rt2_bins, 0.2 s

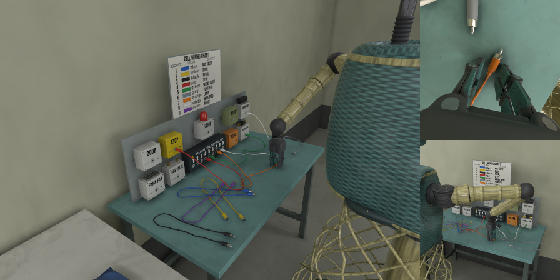R 536 -334 19, -1 -4 -100, -99 11 1, 33. Base. Camera -26 971 775, 58 -71 -40, -79 -61 -3

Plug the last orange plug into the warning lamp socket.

0 128 128 127 128 128 128 180 128 128 128
